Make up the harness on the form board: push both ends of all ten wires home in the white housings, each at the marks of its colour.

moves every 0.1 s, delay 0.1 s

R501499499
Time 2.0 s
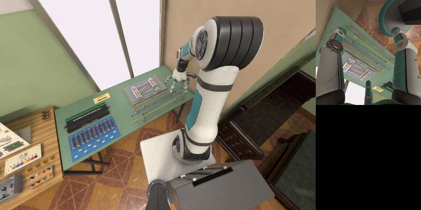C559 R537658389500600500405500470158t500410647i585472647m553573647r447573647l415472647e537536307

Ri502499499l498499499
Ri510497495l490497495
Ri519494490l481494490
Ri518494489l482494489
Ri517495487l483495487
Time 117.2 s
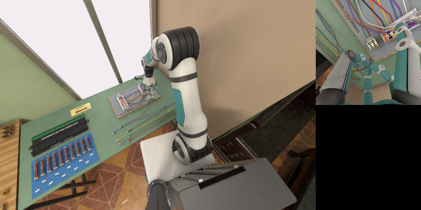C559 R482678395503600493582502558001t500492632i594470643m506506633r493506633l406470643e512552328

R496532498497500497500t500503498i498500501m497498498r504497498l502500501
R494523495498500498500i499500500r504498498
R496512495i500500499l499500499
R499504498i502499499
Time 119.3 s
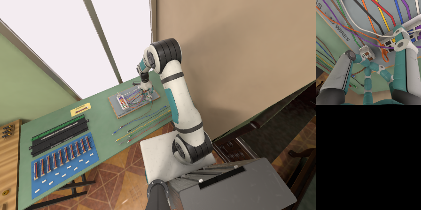C559 R479694396508599489582500557001t500492632i590471645m506506633r494507633l410471645e507562336

R501504499t500519482i502499499m488486483r513484483l498500499
R501506499l501500500
R501508498i498500501l502501501
R502508498i498501501
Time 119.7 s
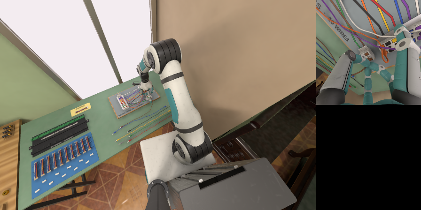C559 R479695396508599489582500557001t500493632i592470644m506506633r494507633l409470644e507562336

R502509498i498501501l502501501
R502511498
R503512498
R503513498
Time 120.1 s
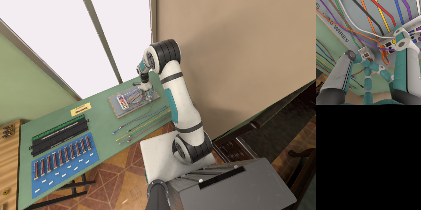C559 R479695396508599490582499557001t500493632i590471645m506506632r493507632l411471645e506563337

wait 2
R502511498t500516484i502499499m489488485r512486485l498499499
R502509498t500507492i511496494m494495492r506493492l489496494
R503507498t500496499i518494488m501504499r500502499l484494490
R503504498t500492502i517495488m503507501r497506501l481494487
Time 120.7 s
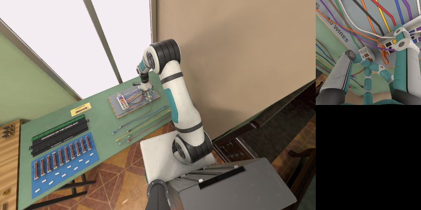C559 R479695396508599490582500557001t500492630i596469642m506506631r493507631l405469642e506563337

R502502498t500491503i512496491m504508502r497507502l486496489
Ri507498494m502505502r498505502
Rt500498501i504499497m501502501r499502501
Rt500501500
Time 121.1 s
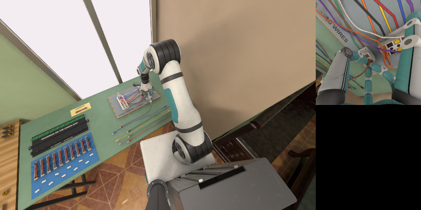C559 R479696395508599489582500557017t500483633i611464631m509513633r491513632l389464630e507563336

Rt500501500
hold
R501491499501500501500
R501475499504500503500
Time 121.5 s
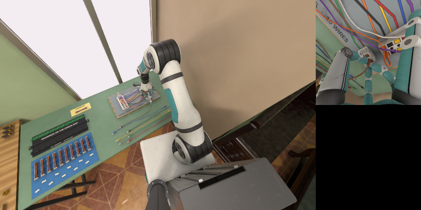C559 R479695395508599490582500557016t500484633i613464629m509513633r491513633l388464629e507562335

R500460497507499505500
R498453491508496506500
R488463479506487505500
R475482462502476502500
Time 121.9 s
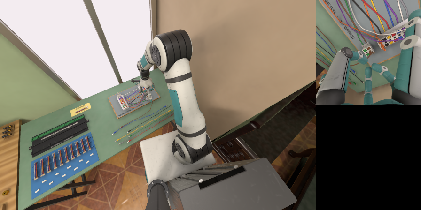C559 R476678391500600500576500565016t500484633i613464629m509513633r491513633l388464629e512548323

R467497451500468500500
R465502447500466500500
R465502447500466501500
R465502447499466501500
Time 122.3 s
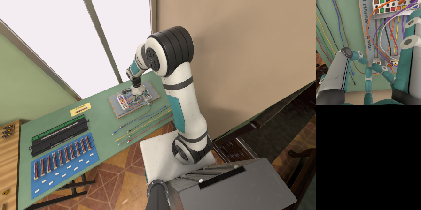C559 R461678369500600501536499593016t500484633i613464629m509513633r491513633l388464629e507543312

R465502447499466500500
R465503447499466500500
R466505448499466501500
R466507450499468501500
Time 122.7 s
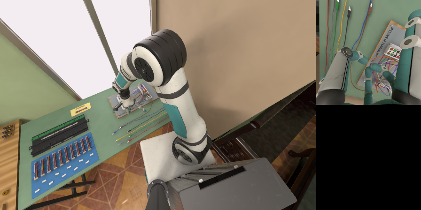C559 R446680346500600500485500599016t500484633i613464629m509513633r491513633l388464629e501542303

R470516455499472500500
R476529463500478500500
R483534473500485501500
R488530482499490501500
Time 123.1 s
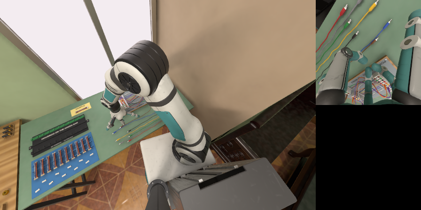C559 R435691330500600500452500588016t500484633i613464629m509513633r491513633l388464629e490547300

R494520489499494501500
R498508495
R501501499
hold
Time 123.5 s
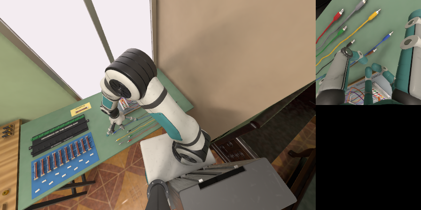C559 R433696327500600500447500585016t500484633i613464629m509513633r491513633l388464629e486550300

hold
hold
R498515498499498498500
R496531498497497495500
R497532498
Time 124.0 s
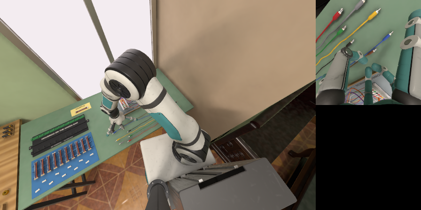C559 R432701327502600498446503584016t500484633i613464629m509513633r491513633l388464629e480556303

R499522499499499499500
R501510499500499500500
hold
hold
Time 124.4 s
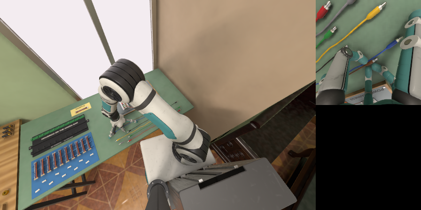C559 R431709326505600497444506583016t500484633i613464629m509513633r491513633l388464629e477560304

Rt500502500m499499500r501499500
Rt500505500m497496500r503496500
Rt500505500
Rt500505500m497496500r503496500
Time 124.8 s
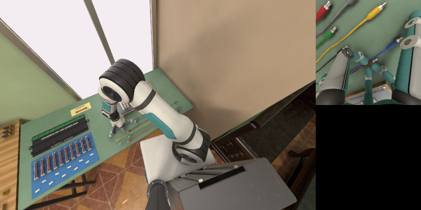C559 R431709326505600497444505583009t500488633i613464629m507510633r493511633l388464629e477560304

Rt500505500m497496500r503496500
Rt500503500m496495500r503496500
Rt500501499m498498498r501499498
Rt500504497i499500501m497496496r503496496l501500501
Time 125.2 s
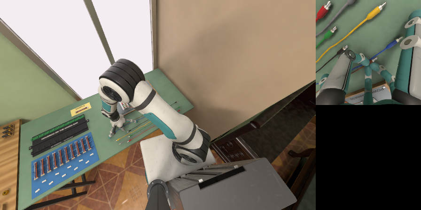C559 R431709326505600497444505583004t500490634i613464629m506508635r493508634l388464629e477560304

Rt500507495i496501504m495494494r505494495l503501503
Rt500509494i493502506m494493493r506493494l506502505
R501499500i493502506l506502505
R499498504i494502505l506502505
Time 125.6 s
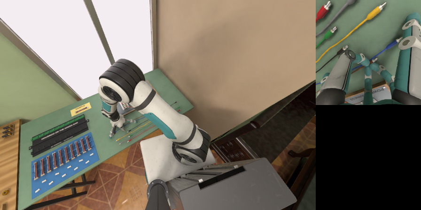C559 R431709326505600497444505583004t500491633i607465634m506509634r493508634l393465634e477560304

R496497508i494502505l506502505
R495498509i494502505l506502504
R495499508l506502504
R497501505i497501502l507502504
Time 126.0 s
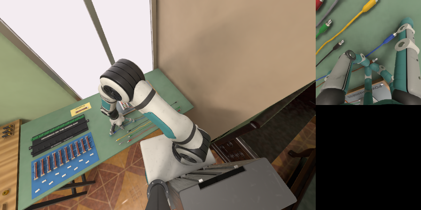C559 R429709330505600496444506583003t500492633i602466638m506509634r493508634l400468639e477561306

Ri499501501
R501501499t500504496i502500499m497495495r503496496l499500500
R501501499t500498498i505499496m500500497r500501497l492497494
Rt500493499i505499496m503504498r497504498l488496491
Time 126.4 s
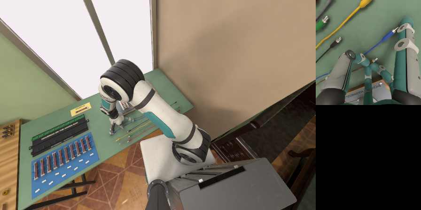C559 R428709331505600496444506583005t500491633i603465637m507509633r493508633l399467639e476562306

Rt500493500i510498492m503505499r497505499l488496490
Rt500494501i512497489r498504501l493498494
Rt500498501i508498492m501502501l496499497
Ri503499497
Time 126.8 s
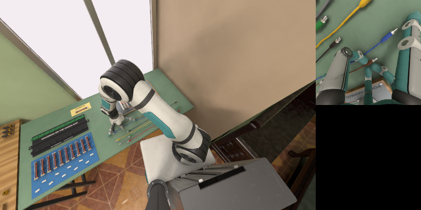C559 R429709330505600496445506583016t500483633i613463629m509513632r491513632l388464629e476562306

hold
Ri502499498
hold
Ri501500499
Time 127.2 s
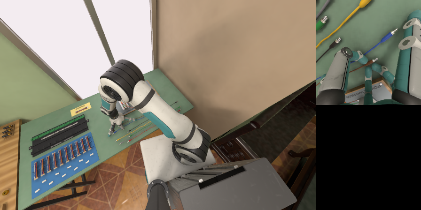C559 R429709330505600497444505583017t500484633i613463629m509513633r491513633l387463629e476562306

hold
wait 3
R504499499
R506500500
R505501500
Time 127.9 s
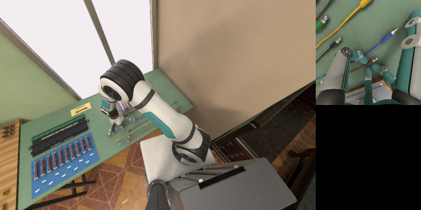C559 R429709330505600497444505583017t500484633i613463629m509513633r491513633l387463629e477562306

R503502500
hold
hold
Rt500502499m499499500r501499500
Rt500506499m497497500r503496500
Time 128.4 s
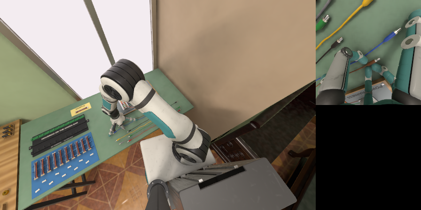C559 R430710331504600497444505583015t500484633i613463629m509512632r491513632l387463629e477562307

Rt500505500m497497501
Rt500505500m498497501r502496501
Rt500505501m498497501r503497501
Rt500499500m500501500r503496500
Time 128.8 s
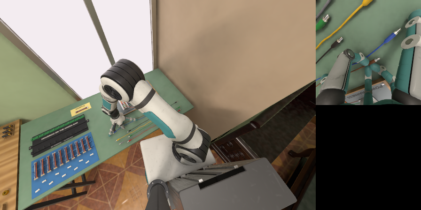C559 R430710331504600497444505583005t500490633i613463629m507509633r493508633l387463629e477562307

Rt500499500r504496501
Rt500499499r505495502
Rt500502499m499499500r501500499
Rt500505497i497501502m497497498r501499497l502500502
